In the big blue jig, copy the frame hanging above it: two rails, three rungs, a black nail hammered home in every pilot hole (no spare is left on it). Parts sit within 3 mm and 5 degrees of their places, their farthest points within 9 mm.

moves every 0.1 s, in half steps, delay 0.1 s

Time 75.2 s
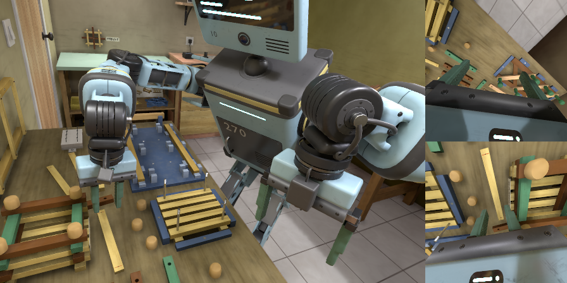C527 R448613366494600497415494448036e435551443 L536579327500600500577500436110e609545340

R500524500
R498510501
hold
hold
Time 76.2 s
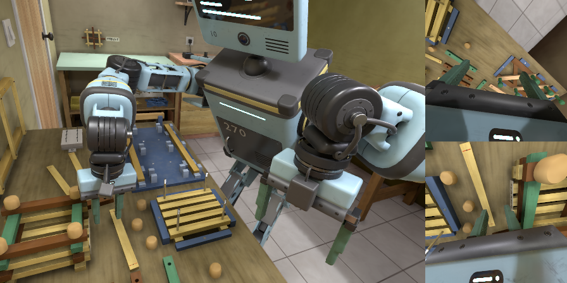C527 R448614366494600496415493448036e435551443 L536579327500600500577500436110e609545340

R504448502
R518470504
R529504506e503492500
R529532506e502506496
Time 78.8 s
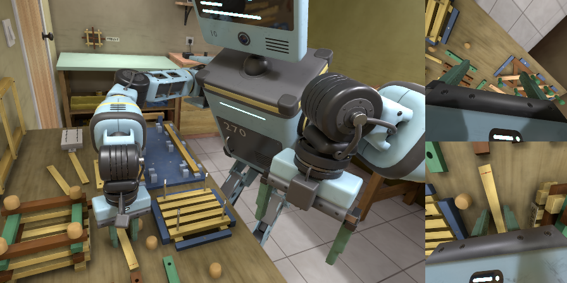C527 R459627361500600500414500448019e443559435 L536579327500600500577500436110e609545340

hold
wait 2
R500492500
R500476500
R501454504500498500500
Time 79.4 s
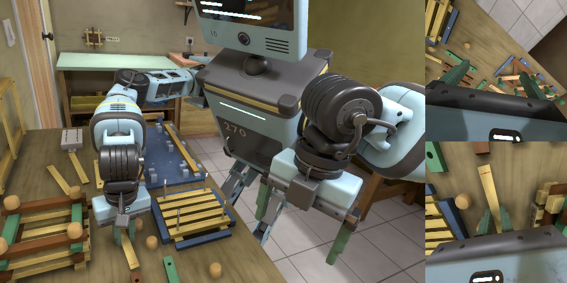C527 R459626361500600500414500448018e443558435 L536579327500600500577500436110e609545340

R503434510500494500500
R507422524500484500500
R513426542500472500500
R515434556500466500500
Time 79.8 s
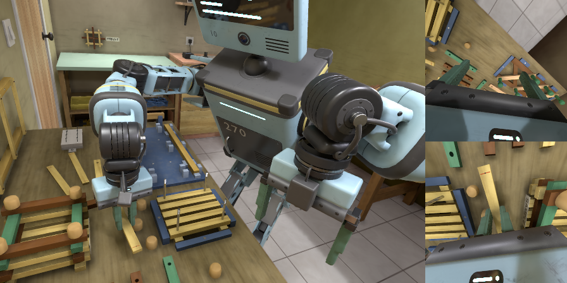C527 R460612364500600499419500441018e439549440 L536579327500600500577500436110e609545340

R516442560502464499500
R516452560502462499500
R518462559502462499500
R518472559503464500500e478474538
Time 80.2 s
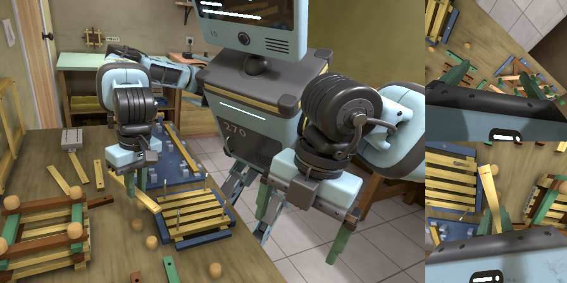C527 R464600377500600499438500421018e432543450 L536579327500600500577500436110e609545340

R518480559500464500500
R516488557500462500500
R516494557502462499500
R516498560502464499500
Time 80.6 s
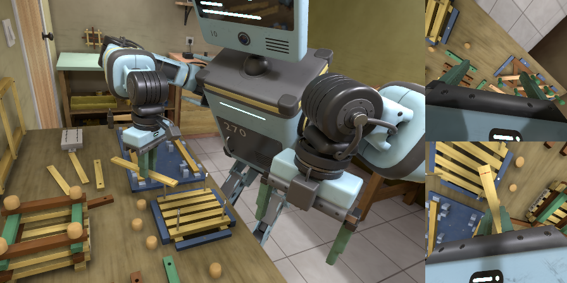C527 R467596390500600499463499407018e427540457 L536579327500600500577500436110e609545340

R516500560500464500500
R518504559500464500500
R518510559502462499500
R518518559502462499500
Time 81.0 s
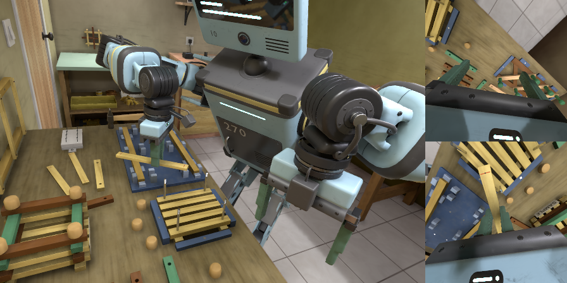C527 R471597403500600499489499401018e422541465 L536579327500600500577500436110e609545340

R518526559502464499500e484506529
R518534559500464500500e484514526
R515542558501462502500e484524522
R515546556500464500500e487524519
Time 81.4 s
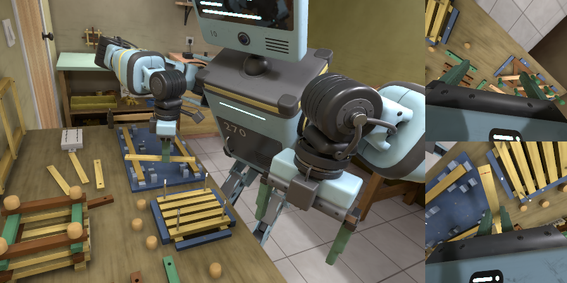C527 R475603416500600499517499401018e419544470 L536579327500600500577500436110e609545340

R513546550500470500500
R512540541502476499500
R508532529502482499500
R504520517500490500500
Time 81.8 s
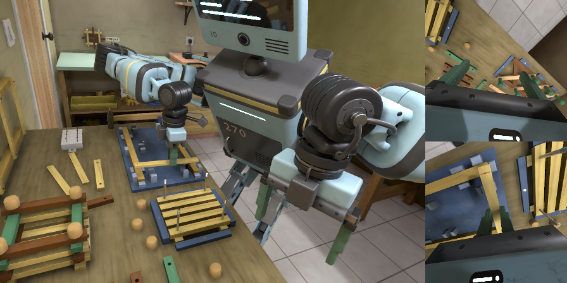C527 R478612426501600500538500407018e417549473 L536579327500600500577500436110e609546340

R502508506
hold
hold
hold
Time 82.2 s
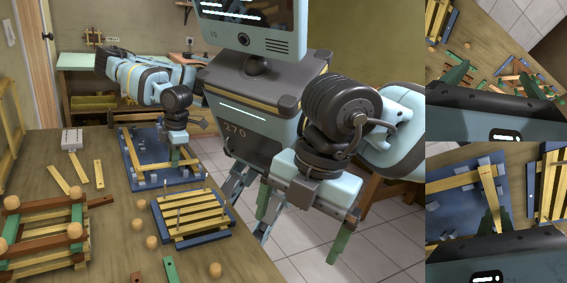C527 R478614427500600500540499409018e416550473 L536579327500600500577500436110e609546340

hold
R497508500500500503500
R494516499499500506500
R497518500497500507500
R500516500496500508500
R504510502
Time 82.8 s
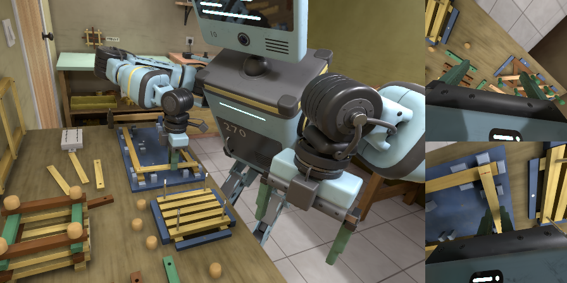C527 R477617427496600498540500409018e417551472 L536579327500600500577500436110e609546340

R508506504500500500500
R507506503504500495500
R504508502503500490500
R503506500503500493500
